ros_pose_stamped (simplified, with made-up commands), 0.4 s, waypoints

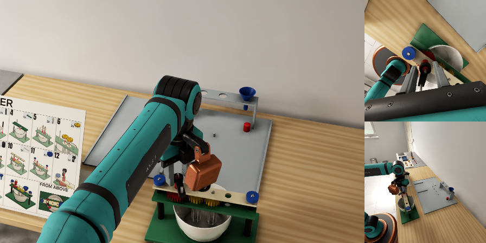R 486 -21 1036, -1 0 -100, 83 -55 0, 35. Base. Camera -219 -282 1801, 74 26 -62, 33 -94 0
pose: {position: {x: 0.4858, y: -0.0206, z: 1.0361}, orientation: {x: -0.881, y: -0.473, z: 0.003, w: 0.000}}
gripper: {position: 0.0350}
base: {forward: 0.0000, left: 0.0000, turn_left: 0.000}

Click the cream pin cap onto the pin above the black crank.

pose: {position: {x: 0.5065, y: -0.0106, z: 1.0685}, orientation: {x: -0.828, y: -0.561, z: 0.001, w: 0.000}}
base: {forward: 0.0000, left: 0.0002, turn_left: 0.000}
